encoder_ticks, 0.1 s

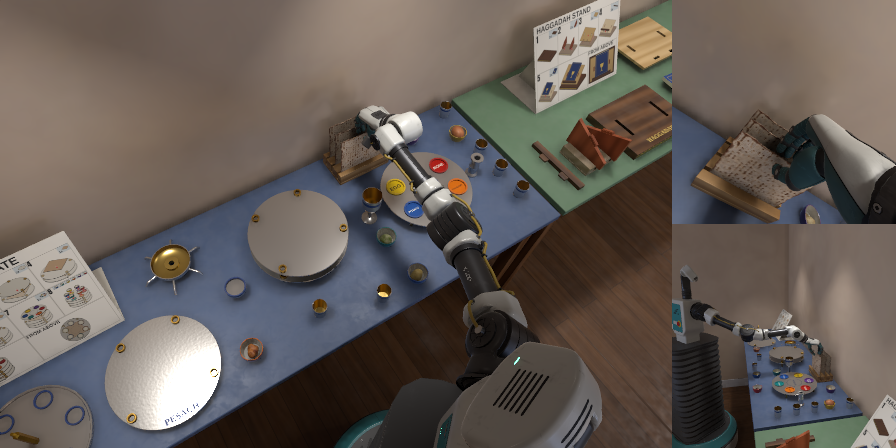R joints 36 60 44 47 -41 -1, 450 -817 177, 22 -18 -96, 75 -60 28, 17, tips 15 31 124, 21 63 125, 4 63 125, -12 64 122, -28 65 109. Torso joints 342. Base. Camera 224 158 1268, 16 -50 -85, -95 -32 2
2460,2735,2543,2580,1577,2040,17,15,31,124,21,63,125,4,63,125,-12,64,122,-28,65,109,342,0,0,2048

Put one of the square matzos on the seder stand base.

2467,2727,2526,2581,1587,2026,17,15,31,124,21,63,125,4,62,126,-12,64,122,-27,65,109,342,0,0,2048
